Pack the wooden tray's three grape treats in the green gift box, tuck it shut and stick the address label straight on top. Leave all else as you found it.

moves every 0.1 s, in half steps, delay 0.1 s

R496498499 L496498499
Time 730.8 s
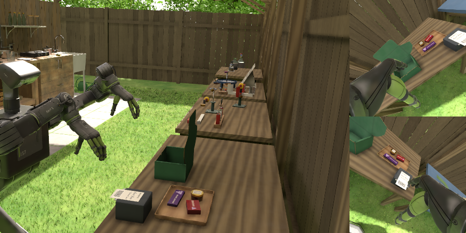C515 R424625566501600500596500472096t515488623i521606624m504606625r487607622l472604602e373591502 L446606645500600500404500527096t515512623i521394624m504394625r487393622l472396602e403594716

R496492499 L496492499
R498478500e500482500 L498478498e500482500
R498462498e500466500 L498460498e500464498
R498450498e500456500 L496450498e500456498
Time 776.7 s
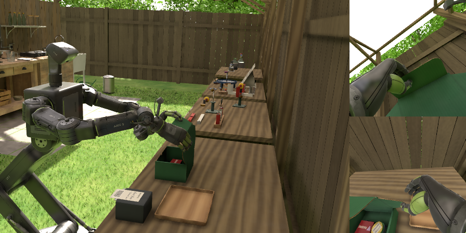C515 R514621603529572563591500458032t515524624i521570626m504571625r488571622l472573609e403605572 L511617660595506470494600502000t516457622i521442624m504444626r487442621l473431609e445627749

L504542502496500485500m501511494
L504534502497500490500t500494498i500503499m501512494l500501500
L504520501
Li500502500r500499500
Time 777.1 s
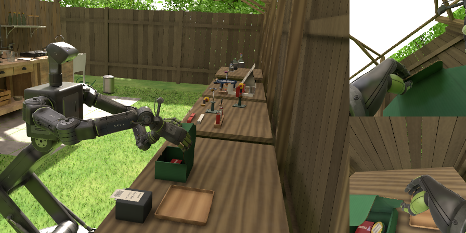C515 R514621603529572563591500458032t515524624i521570626m504571625r488571622l472573609e403605572 L512624660595496469504600500000t515459623i521444623m504445625r488444620l473432609e444633745

L502504502i500501500l500501500
hold
L502500502499498504500t500494498m500509496
L499482504502498512500t500498500m500503499
L495462505505500521500t500501500i500499500m500499500l500498500
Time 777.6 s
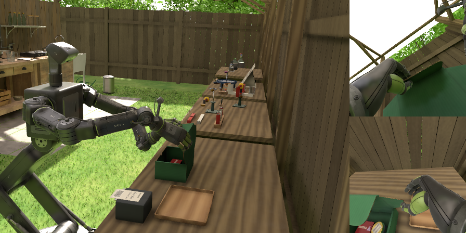C515 R514621603529572563591500458032t515524624i521570626m504571625r488571622l472573609e403605572 L512624660595496469504600499000t515459623i521444624m504445625r488443620l472433609e444633745

L483448508507500527500t500503500i500496500m501497500r500497500l500496500e508466533
L468446514506500531500t500505500i500495500m500495500r500495500l500494500e508462535
L455456533502502533500t500514501i500486501m500488499r500489501l500490500e499470552
L452472556498506534500t500513501m500486499r500490501l500495500e489476569
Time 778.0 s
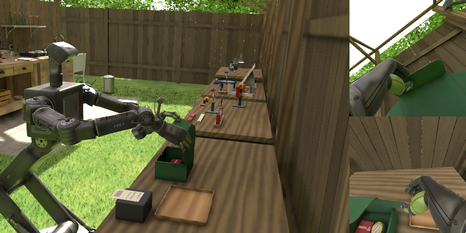C515 R514621603529572563591500458032t515524624i521570626m504571625r488571622l472573609e403605572 L509616661594515470485599503006t515462623i521441624m504442626r488440620l472430609e445627752

L480488578491508539500t500510501i500491501m500490500l500500499e479474584
L515498587488510545500t500505501i500498501m500496501r500496500l500503500e472468591
L536504583485510551500e471462585
L543508574485510553500m500501500e473458569
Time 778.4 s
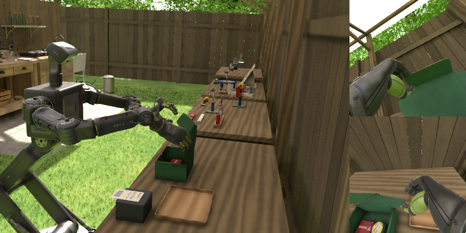C515 R514621603529572563591500458032t515524624i521570626m504571625r488571622l472573609e403605572 L504614675584540464457590500031t515475624i521429625m504429625r488430621l472427609e441621769

L547506560485510551500e479456550
L550506549485510551500e485456536
L553508541485510551500e493452521
L556508537485510551500
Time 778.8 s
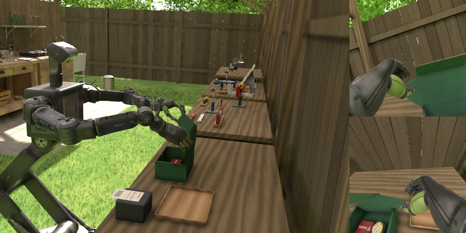C515 R514621603529572563591500458032t515524624i521570626m504571625r488571622l472573609e403605572 L514617688561563452427568495031t515476625i521430626m504430626r488429621l472427609e436612781

L552508533486510549500
L548506530486510545500
L547508528488508543500
L548508530488508543500e518488468
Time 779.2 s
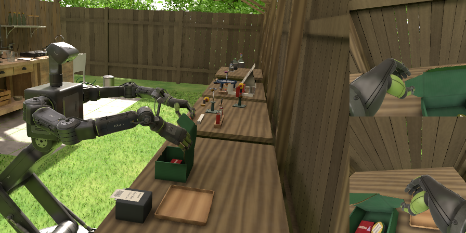C515 R514621603529572563591500458032t515524624i521570626m504571625r488571622l472573609e403605572 L524619695533574441408538496031t515476625i521430626m504430625r488429621l472427609e436602781

L545506526487508541500e528506457
L543508526489508539500
L534508520490508531500
L517504510493504519500
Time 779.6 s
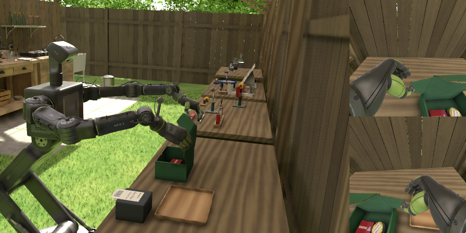C515 R514621603529572563591500458032t515524624i521570626m504571625r488571622l472573609e403605572 L534621701507574433400508499031t515476625i521430626m504430625r488429621l472427609e441600773

hold
hold
hold
hold
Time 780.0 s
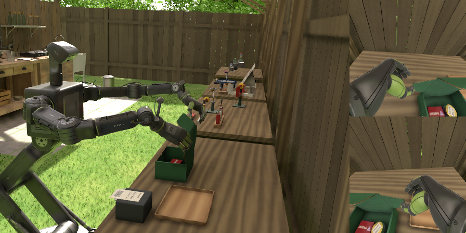C515 R514621603529572563591500458032t515524624i521570626m504571625r488571622l472573609e403605572 L536622703499572431400500501031t515476625i521430626m504430625r488429621l472427609e443601769

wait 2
L496498499
hold
L496498499
hold
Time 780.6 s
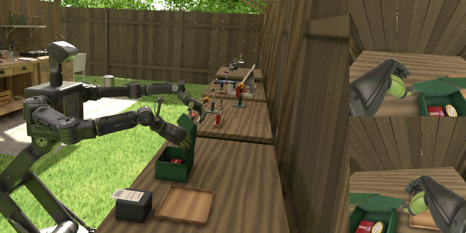C515 R514621603529572563591500458032t515524624i521570626m504571625r488571622l472573609e403605572 L536622703500572431400500501031t515476625i521430626m504430625r488429621l472427609e443601769

hold
R503508510 L497510490
R511524524500500498500 L499528478498500498500
R516534532 L500538470
R516534532498500498500 L500538468
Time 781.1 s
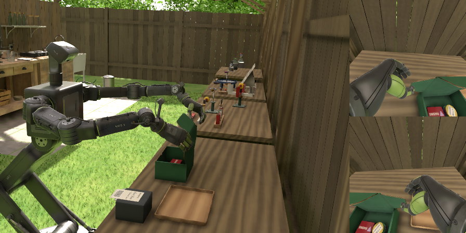C515 R515624606529572563591499458032t515524624i521570626m504571625r488571622l472573609e404606573 L536625700500572430400501501031t515476625i521430626m504430625r488429621l472427609e444602768

R514530532 L498534467500500498500
R511528528500500498500 L496528469
R506518519 L497518479
L497506492
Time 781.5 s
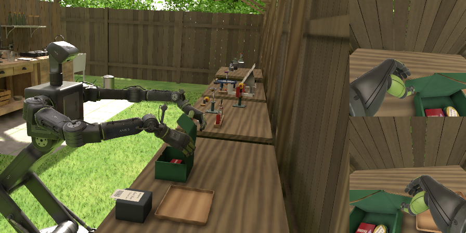C515 R519631612530572563591498459032t515524624i521570626m504571625r488571622l472573609e407609577 L537633694501572430400502501031t515476625i521430626m504430625r488429621l472427609e445606765

hold
hold
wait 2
R496496501
hold
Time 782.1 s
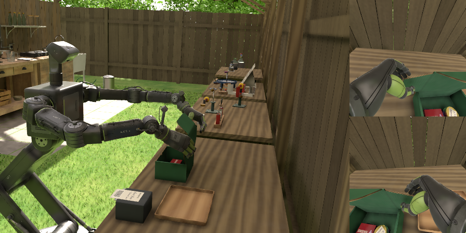C515 R519632613530572563591498459032t515524624i521570626m504571625r488571622l472573609e407610577 L537634693501572430400502501031t515476625i521430626m504430625r488429621l472427609e445607764

hold
Rt500503500i500497500m500498500r500498500l500497500 Lt500496500i500503500m500503500r500502500l500502500
Rt500505500i500494500m500496500r500495500l500495500 Lt500494500i500506500m500505500r500504500l500505500
Rt500505500m500496500l500495500 Lt500494500i500506500m500505500
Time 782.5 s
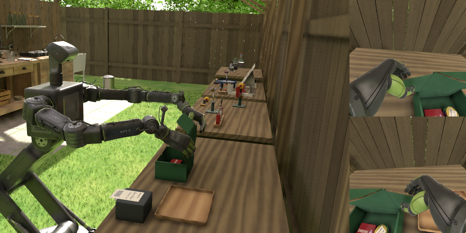C515 R519632613530572563591498459029t515525624i521569626m504570625r488570622l472571609e407610577 L537634693501572430400502501028t515474625i521431626m504431626r488430621l472428609e445607764

Rt500505500i500494500m500496500r500495500l500495500 Lt500494500i500506500m500506500r500504500l500505500
Rt500504500i500494500m500496500r500495500l500495500 Lt500495500i500506500m500506500r500504500l500506500
Rt500504500i500494500m500496500r500495500l500495500 Lt500495500i500506500m500506500r500504500l500506500
Rt500504500i500494500m500496501r500495500l501495500 Lt500495500i500506500m500506500r500504500l500506500
